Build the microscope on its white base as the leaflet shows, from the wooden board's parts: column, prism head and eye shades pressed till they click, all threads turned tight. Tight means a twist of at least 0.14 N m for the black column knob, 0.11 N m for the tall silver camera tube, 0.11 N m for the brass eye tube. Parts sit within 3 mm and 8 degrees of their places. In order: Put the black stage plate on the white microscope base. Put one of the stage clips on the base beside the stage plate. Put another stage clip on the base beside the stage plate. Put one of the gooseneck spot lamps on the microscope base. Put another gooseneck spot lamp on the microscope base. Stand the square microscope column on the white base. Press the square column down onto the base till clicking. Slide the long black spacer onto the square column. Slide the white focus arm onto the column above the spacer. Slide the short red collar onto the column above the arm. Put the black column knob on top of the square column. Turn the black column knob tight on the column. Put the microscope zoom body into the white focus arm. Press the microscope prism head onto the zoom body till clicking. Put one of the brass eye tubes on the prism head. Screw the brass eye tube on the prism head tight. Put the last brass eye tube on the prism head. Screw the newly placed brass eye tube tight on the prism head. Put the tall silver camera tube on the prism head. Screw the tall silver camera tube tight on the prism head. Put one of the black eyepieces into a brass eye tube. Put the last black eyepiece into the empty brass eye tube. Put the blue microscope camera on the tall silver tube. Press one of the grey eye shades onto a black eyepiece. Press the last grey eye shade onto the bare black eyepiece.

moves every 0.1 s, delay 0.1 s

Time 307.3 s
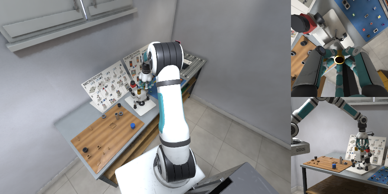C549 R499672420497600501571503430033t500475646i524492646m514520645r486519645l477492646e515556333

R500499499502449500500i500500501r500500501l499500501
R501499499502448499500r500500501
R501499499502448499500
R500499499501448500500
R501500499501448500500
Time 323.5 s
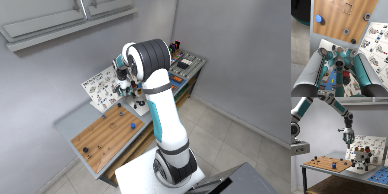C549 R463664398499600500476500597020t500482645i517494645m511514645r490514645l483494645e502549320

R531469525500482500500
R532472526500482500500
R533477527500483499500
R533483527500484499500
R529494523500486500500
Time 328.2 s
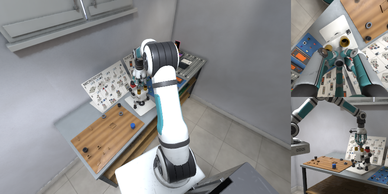C549 R488664420499600500427500569020t500482646i517494645m511514646r490514645l483494645e511556332

R500503500
R500503500
R501499500
R501499499
hold
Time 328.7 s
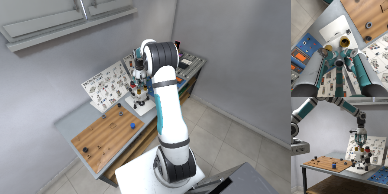C549 R488664420499600500427500569020t500482646i517494645m511514646r490514645l483494645e511556332

hold
hold
hold
R501500500500521500500
R501500500500542499500r510485490l520506488
R500500500500550499500
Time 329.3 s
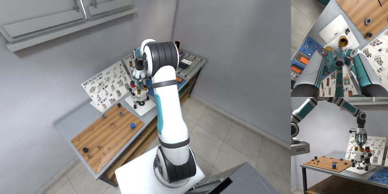C549 R489664420499600500443500582020t500482646i517493645m511513645r490514645l483494645e511556332

R500500499500551500500
R501500499500551501500
R501500499500551500500
R500500500499551500500
R500500500499551500500
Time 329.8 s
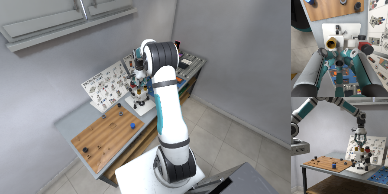C549 R488664420500600500533500594020t500482646i517494645m511514645r490514645l483494646e511556332

R501500499500551500500
R501500499500551500500
R500500499500551500500
R500500500500551500500
R500500500500551500500
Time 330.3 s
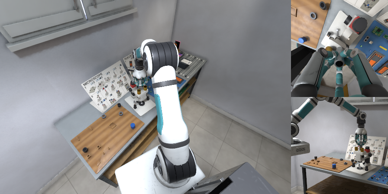C549 R488664420499600499596501528020t500482646i517494645m511514646r490514645l483494646e511556332

R501500499499551500500
R501500499499551500500
R500500500500551500500
R500500500500551500500
R501500499500547500500m489482487r510484489l521505487
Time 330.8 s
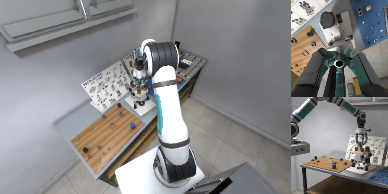C549 R488664420499600499579501439020t500482646i517494645m511514646r490514646l483494646e511556332

R501500499500530500500
hold
hold
hold
R501499499500500500500
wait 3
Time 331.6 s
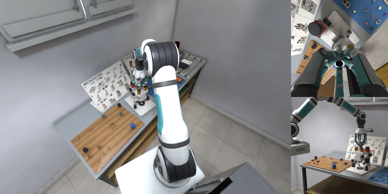C549 R489664420499600500552500414020t500482646i517494645m511514646r490514646l483494645e511555332

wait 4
R500500500500499500500t500509496i485507491m492487492r507488493l515505492
R500500500500497500500t500503499i495502498m498496498r502496498l505501498
R500500500500496500500t500499500i501500500m501500500r500501500l499500500
R500500500500496500500m501500500
R501499500500494500500t500499499m500500499r500500499
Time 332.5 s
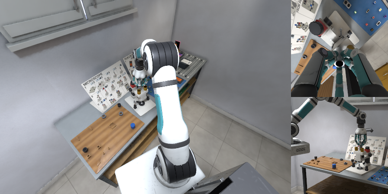C549 R488664420499600500555500417023t500481646i518494646m512516646r488515646l481493646e511556332

R501497500500490500500i501499499m500500499r500500499l500499499
R501497500500481500500t500497500i502499500m501501499r499501499l498499500
R501498499501471501500l498499500
R501499499501460501500t500498500m501500499r500501499
R501499499501452500500m501500500
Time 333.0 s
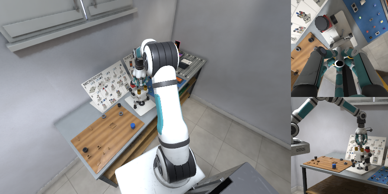C549 R489664420498600500581501442028t500478646i520493645m513517645r487517645l480492646e511555331

R500499499501449500500
R500499499501448500500r500500501
R501499499500448500500
R501499499500448500500m500501501r500501501
R501499500501448500500t500499501i502500501m501502501r499501501l499500501
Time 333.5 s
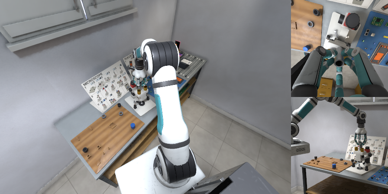C549 R488664420499600500597501523028t500478645i520493646m513517645r487518646l479492646e511555331

R501499499501447500500t500498501r499502500l498500500
R501499499501447500500l498500500
R501499499500448500500i502499500m500501500r499501500
R501499499500448500500
R500499499501448501500
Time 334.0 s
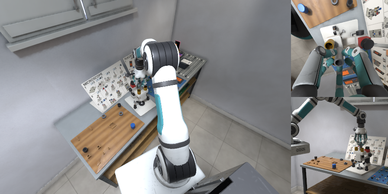C549 R489664420499600500536501593032t500476646i522493646m514519646r486519646l477492646e511555331

R500499499501448501500
R501499499501448500500
R501499500501448500500
R501499500501448500500
R501499499500448500500
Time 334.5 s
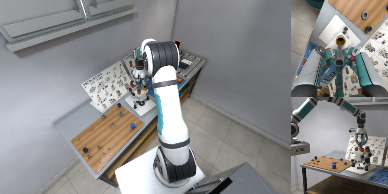C549 R488664420498600500443499582032t500476646i523492646m514519646r486519646l477492646e511555331

R501499499500448500500
R500499499501448500500
R500500499501447500500
R501499499501447500500
R501499499501448500500
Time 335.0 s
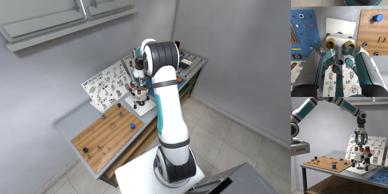C549 R488664420499600499400499499032t500476646i523492646m514519646r486519646l477492646e511555332

R501499499501448500500
R500499499501448500500
R501499499501448500500
R501499499501451500500
R501499500500469501500
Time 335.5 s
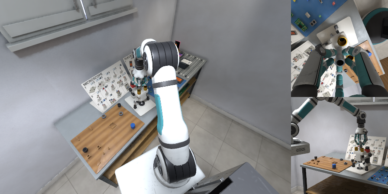C549 R488664420499600500444499417032t500476646i523492646m514519646r486519646l477492646e511555331

hold
R501499499500499500500
hold
Rt500501500i499501500m499499500r501499500l501501500
R501499499500501500500t500504500i496502500m497496500r503497500l504502500
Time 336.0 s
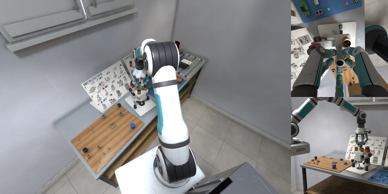C549 R489664420499600500469499405032t500476646i523492646m514519646r486519646l477492646e511555331

R501499500500502500500i493503500
R500499500500503500500t500504500i496501500m497496500r503496500l504501500
R500499499500504500500t500504500i496501500m500499500r503496500l504501500
R500500499500506500500t500504500i500499500m500500499r503496500l504501500
R501500499500510500500t500501500i498501499m498498499r501499499l501500500
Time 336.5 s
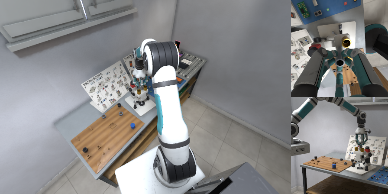C549 R488664420499600499465499407024t500481646i519494647m512517647r489516647l481494646e511555332

R501500499500520500500t500506496i490504494m492490494r505492494l508503495
R501500499500530500500t500511493i482507489m487484489r509485489l515505490
R501499499499540500500i484506491m489486491r509486491l514504491
R501498500499547500500i484507491l515503492
R501498500499551500500t500512494i483508490m489484490r510485490l517504491
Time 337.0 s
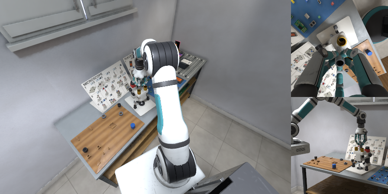C549 R489664420499600499428499431021t500482646i517493646m511515646r490515646l483495645e511556332

R500499499500552500500t500513492i481508488m487483488r511483488l519504489
R500499499500553500500t500514492i480509487m487482487r512483488l520505488
R500499499499553500500
R501499500499552500500
R501499500499552500500
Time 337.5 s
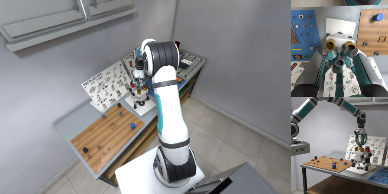C549 R488664420498600499402499520020t500482646i517493646m511515646r490514645l483495645e511556332

R500499499499552500500
R500499499499552500500
R500499499499552500500
R501499499499553500500
R501499499499553500500i480510487r511483488l520504488
